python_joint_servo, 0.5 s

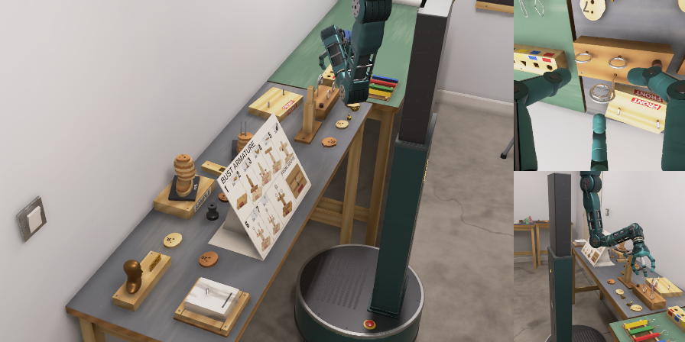R joints 55 5 115 -38 -84 -114, 261 -379 180, 18 -30 -94, 55 82 -15, 73, tips 0 -45 152, 39 23 152, -39 22 152. Torso joints 826. Base. Camera -244 1990 1409, 27 -77 -58, -94 -34 0
arm.servo_j([0.955, 0.091, 2.008, -0.666, -1.463, -1.986])
arm.gripper.move(0.073)
arm.move_thumb(0.000, -0.045, 0.152)
arm.move_index(0.039, 0.023, 0.152)
arm.move_middle(-0.039, 0.022, 0.152)
torso.move(0.826)
base.move(0.000, 0.000, 0.000)

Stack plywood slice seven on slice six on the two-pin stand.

arm.servo_j([1.119, 0.186, 1.800, -0.675, -1.591, -1.853])
arm.gripper.move(0.074)
arm.move_index(0.039, 0.022, 0.152)
